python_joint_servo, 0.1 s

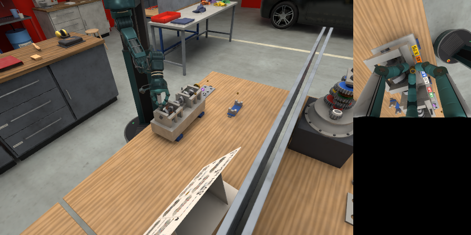R joints -32 53 73 -16 -89 -161, 596 290 184, 0 -1 -100, -99 -13 0, 17, tips 0 -17 152, 14 8 153, -15 8 152. Torso joints 650. Base. Camera 1426 475 799, -76 -10 -65, -8 100 -6
arm.servo_j([-0.564, 0.933, 1.265, -0.277, -1.547, -2.803])
arm.gripper.move(0.017)
arm.move_thumb(0.000, -0.017, 0.152)
arm.move_index(0.014, 0.008, 0.153)
arm.move_middle(-0.015, 0.008, 0.152)
torso.move(0.650)
base.move(0.000, 0.000, 0.000)

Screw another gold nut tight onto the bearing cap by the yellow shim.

arm.servo_j([-0.573, 0.958, 1.210, -0.276, -1.517, -2.793])
arm.gripper.move(0.018)
arm.move_thumb(0.000, -0.017, 0.151)
arm.move_index(0.014, 0.008, 0.152)
arm.move_middle(-0.014, 0.008, 0.152)
